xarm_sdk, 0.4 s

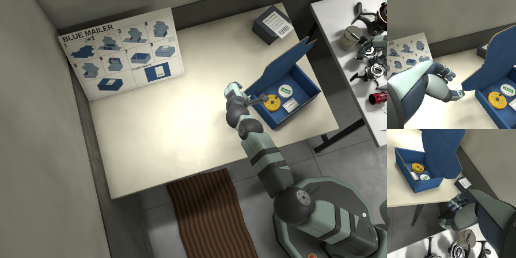R 517 -291 189, -13 23 -97, 92 39 -3, 35, tips 12 16 104, 18 63 105, 3 63 105, -11 64 102. L 671 196 243, -7 -56 -83, -100 4 6, 35, tips 13 -15 105, 18 -63 105, 4 -63 105, -10 -64 102. Base. Camera 413 586 1291, 23 -16 -96, -59 -81 -1
right.set_servo_cartesian([517.0, -291.0, 189.5, -178.1, -15.0, 112.6])
right.set_gripper_position(366)
right.move_thumb(12.3, 15.9, 104.3)
right.move_index(17.7, 63.0, 105.3)
right.move_middle(2.9, 63.3, 105.0)
right.move_ring(-10.7, 63.6, 102.1)
left.set_servo_cartesian([670.6, 196.2, 243.4, 175.6, -34.1, -89.6])
left.set_gripper_position(371)
left.move_thumb(12.7, -15.3, 104.7)
left.move_index(17.5, -63.3, 105.2)
left.move_middle(3.7, -62.8, 104.8)
left.move_ring(-10.4, -64.0, 102.3)
base.move(0.0, 0.0, 0.0)

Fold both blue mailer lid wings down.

right.set_servo_cartesian([599.8, -247.9, 216.4, -177.4, -24.1, 101.9])
right.move_thumb(12.4, 15.6, 104.3)
right.move_index(17.7, 63.1, 105.3)
right.move_middle(2.9, 63.4, 104.9)
right.move_ring(-10.7, 63.8, 102.2)
left.set_servo_cartesian([688.9, 198.0, 245.3, 175.9, -34.1, -89.5])
left.move_thumb(12.6, -15.0, 104.7)
left.move_index(17.5, -62.7, 105.1)
left.move_middle(3.7, -62.3, 104.9)
left.move_ring(-10.4, -63.2, 102.3)
base.move(0.1, 0.2, 0.0)
